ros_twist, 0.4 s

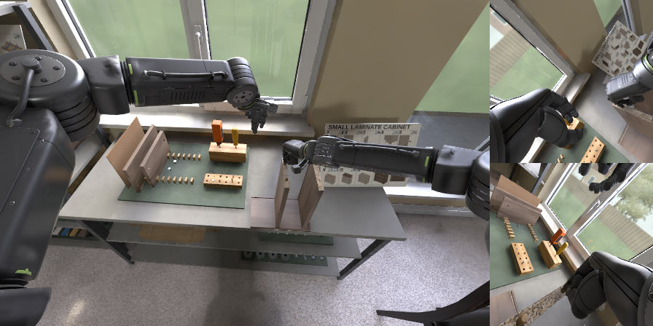R 622 -99 1039, 19 11 -98, 85 49 22, 0, tips 18 37 67, 15 39 104, 5 37 63, -9 34 55, -19 32 50. L 616 4 1181, 0 0 -100, -94 34 0, 18, tips 12 -24 105, 20 -55 105, 6 -54 106, -8 -34 55, -18 -33 50. Base. Head 4 47. Camera 126 6 1550, 68 5 -73, 7 -100 0

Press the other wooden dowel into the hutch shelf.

right_twist: {linear: {x: 0.001, y: 0.002, z: 0.051}, angular: {x: 0.00, y: 0.00, z: 0.00}}
right_gripper: {position: 0.000}
right_thumb: {thumb_x: 0.000, thumb_y: 0.000, thumb_z: 0.000}
right_index: {index_x: 0.000, index_y: 0.003, index_z: 0.002}
right_middle: {middle_x: 0.000, middle_y: 0.000, middle_z: 0.000}
right_ring: {ring_x: 0.000, ring_y: 0.000, ring_z: 0.000}
right_little: {little_x: 0.000, little_y: 0.000, little_z: 0.000}
left_twist: {linear: {x: 0.001, y: 0.000, z: -0.001}, angular: {x: 0.00, y: 0.00, z: 0.00}}
left_gripper: {position: 0.018}
left_thumb: {thumb_x: 0.000, thumb_y: 0.000, thumb_z: 0.000}
left_index: {index_x: 0.000, index_y: 0.000, index_z: 0.000}
left_middle: {middle_x: 0.000, middle_y: 0.000, middle_z: 0.000}
left_ring: {ring_x: 0.000, ring_y: 0.000, ring_z: 0.000}
left_little: {little_x: 0.000, little_y: 0.000, little_z: 0.000}
cmd_vel: {linear: {x: 0.000, y: 0.000}, angular: {z: 0.000}}
head: {pan: 0.00, tilt: 0.00}
